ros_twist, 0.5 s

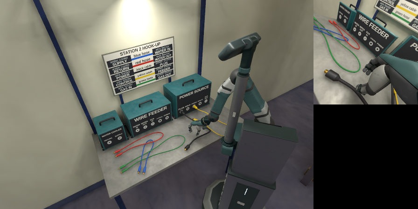R 74 429 954, -17 9 -98, 32 95 3, 42, tips 15 19 125, 21 75 126, 5 75 126. Base. Camera -875 186 1977, 69 40 -59, 44 -89 -10

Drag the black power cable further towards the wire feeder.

twist: {linear: {x: -0.006, y: -0.004, z: -0.059}, angular: {x: 0.00, y: -0.02, z: 0.06}}
gripper: {position: 0.042}
thumb: {thumb_x: 0.000, thumb_y: 0.000, thumb_z: 0.000}
index: {index_x: 0.000, index_y: 0.000, index_z: 0.000}
middle: {middle_x: 0.000, middle_y: 0.000, middle_z: 0.000}
cmd_vel: {linear: {x: 0.000, y: 0.000}, angular: {z: 0.000}}
